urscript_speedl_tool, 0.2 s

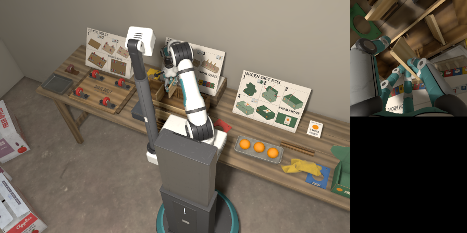R -113 1428 1413, 4 100 -2, 44 0 90, 50, tips 0 -70 147, 9 -4 147, 10 11 149, -10 11 149, -10 -3 148. Base. Camera 1653, -5 78 62, 100 7 0

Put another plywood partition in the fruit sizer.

speedl(in_tool([0.003, 0.003, 0.047, -0.10, -0.13, 0.07]), a=5)
rq_move(198)
set_thumb([0.000, 0.000, 0.000])
set_index([0.000, 0.000, 0.000])
set_middle([0.000, 0.000, 0.000])
set_ring([0.000, 0.000, 0.000])
set_little([0.000, 0.000, 0.000])
set_base([0.000, 0.000, 0.00])
